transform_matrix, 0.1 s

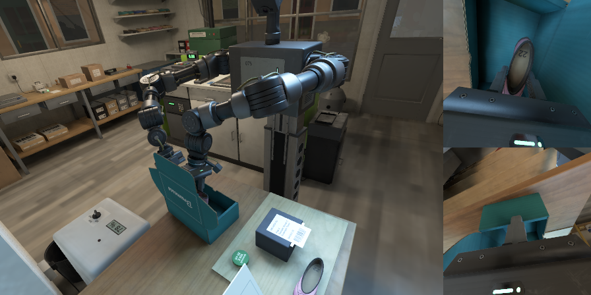R 567 -103 908, 0 45 -89, -100 3 1, 0. L 592 19 929, 26 0 -97, 97 -2 26, 40. Base. Camera 959 545 1500, -61 -60 -52, -67 74 -8
right matrix: -0.027 -1.000 0.004 0.567 -0.894 0.026 0.447 -0.103 -0.447 0.009 -0.894 0.908; gripper: 0.000
left matrix: 0.019 0.965 0.262 0.592 1.000 -0.021 0.004 0.019 0.010 0.261 -0.965 0.929; gripper: 0.040
base: 0.000 0.000 0.000

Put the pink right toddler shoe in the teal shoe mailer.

right matrix: -0.027 -1.000 0.003 0.567 -0.894 0.026 0.447 -0.103 -0.447 0.009 -0.895 0.908
left matrix: 0.019 0.965 0.261 0.594 1.000 -0.021 0.004 0.019 0.010 0.261 -0.965 0.925; gripper: 0.034
